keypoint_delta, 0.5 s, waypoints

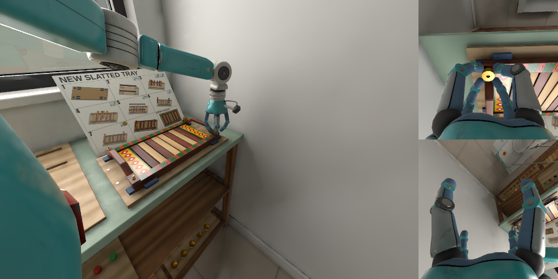R 291 -64 144, 0 100 0, -74 0 67, 126, tips 0 -73 123, 72 0 123, 0 72 123, -72 0 123. L 29 269 515, -1 100 0, 3 0 -100, 27, tips 0 21 123, 20 0 123, 0 -20 123, -20 0 124. Base. Head 42 32. Camera 331, 0 53 85, 100 0 0

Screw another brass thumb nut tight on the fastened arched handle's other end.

R500500500 L499499501548501527454500470t500500500i501500500m500499500r499500500 B500500500
